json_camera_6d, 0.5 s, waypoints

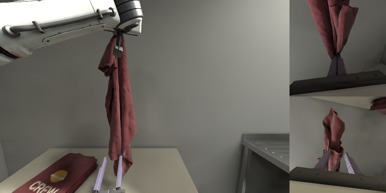R -146 292 442, -11 -41 90, -99 2 -12, 58. L -125 -284 423, -33 -39 86, -94 5 -34, 3. Base. Head -5 8. Camera 614, 0 -99 -14
{"right": {"position": [-0.146, 0.292, 0.442], "rotation": [-0.030, 0.911, 0.412, -0.993, 0.020, -0.117], "gripper": 0.058}, "left": {"position": [-0.125, -0.284, 0.423], "rotation": [-0.085, 0.921, 0.380, -0.940, 0.051, -0.336], "gripper": 0.003}, "base": [0.000, 0.000, 0.000], "head": [-0.086, 0.140]}

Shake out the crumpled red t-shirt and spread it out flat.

{"right": {"position": [-0.149, 0.276, 0.468], "rotation": [-0.031, 0.912, 0.409, -0.993, 0.020, -0.120], "gripper": 0.058}, "left": {"position": [-0.125, -0.284, 0.423], "rotation": [-0.086, 0.920, 0.383, -0.941, 0.052, -0.335], "gripper": 0.000}, "base": [0.000, 0.000, 0.000], "head": [-0.086, 0.143]}
